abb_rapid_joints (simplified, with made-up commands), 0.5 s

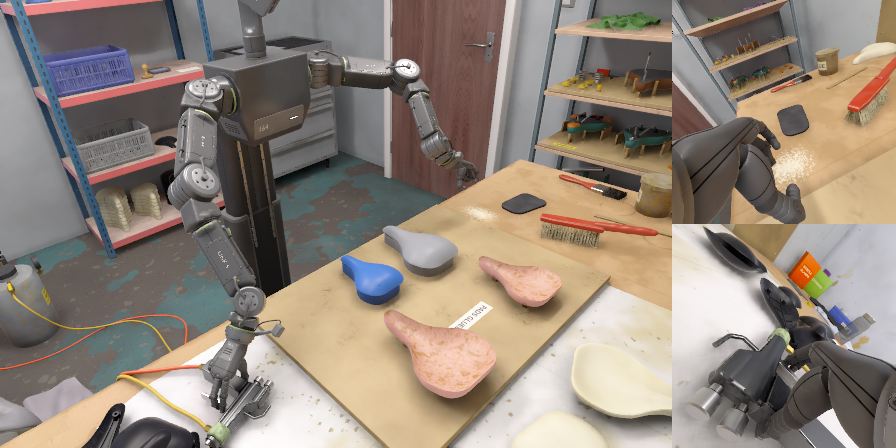R joints 62 42 -115 43 46 -49 117, 543 -545 22, 4 -14 -99, 28 -95 14, 71, tips 13 -2 105, 20 83 106, 5 79 106, -8 34 48, -18 34 44. L joints 76 59 -111 91 34 -70 151, 550 431 137, 39 -1 -92, -9 -100 -2, 31, tips 12 -9 91, 13 -69 92, 5 -36 62, -8 -34 56, -18 -33 50. Torso joints 891. Base. Camera 1195 -832 831, -62 60 -51, 72 69 -6
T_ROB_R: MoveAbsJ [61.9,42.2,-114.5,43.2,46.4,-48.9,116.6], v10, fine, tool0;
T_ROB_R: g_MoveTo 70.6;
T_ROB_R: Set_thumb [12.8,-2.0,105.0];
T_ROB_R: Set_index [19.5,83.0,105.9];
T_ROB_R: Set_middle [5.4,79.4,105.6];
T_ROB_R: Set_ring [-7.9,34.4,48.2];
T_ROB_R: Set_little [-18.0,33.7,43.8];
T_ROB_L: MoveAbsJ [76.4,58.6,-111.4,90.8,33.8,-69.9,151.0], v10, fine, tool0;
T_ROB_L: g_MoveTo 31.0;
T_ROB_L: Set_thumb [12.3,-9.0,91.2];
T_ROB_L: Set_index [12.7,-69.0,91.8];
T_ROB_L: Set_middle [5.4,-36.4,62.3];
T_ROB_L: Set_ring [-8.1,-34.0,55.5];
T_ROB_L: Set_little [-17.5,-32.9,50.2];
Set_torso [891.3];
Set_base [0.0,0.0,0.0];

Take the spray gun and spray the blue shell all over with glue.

T_ROB_R: MoveAbsJ [66.6,45.8,-117.3,50.6,46.4,-51.6,117.9], v60, fine, tool0;
T_ROB_R: g_MoveTo 55.9;
T_ROB_R: Set_thumb [12.6,15.5,105.9];
T_ROB_R: Set_index [19.3,72.5,107.8];
T_ROB_R: Set_middle [5.4,71.0,105.4];
T_ROB_R: Set_ring [-8.4,35.3,46.9];
T_ROB_R: Set_little [-18.0,35.2,43.1];
T_ROB_L: MoveAbsJ [76.4,58.7,-111.4,90.8,33.7,-69.8,151.1], v10, fine, tool0;
T_ROB_L: g_MoveTo 31.4;
T_ROB_L: Set_thumb [12.4,-8.4,91.2];
T_ROB_L: Set_index [12.7,-69.5,91.6];
T_ROB_L: Set_middle [5.3,-36.7,62.6];
T_ROB_L: Set_ring [-8.2,-34.0,55.0];
T_ROB_L: Set_little [-17.8,-33.2,49.8];
Set_base [-0.1,-0.2,0.0];
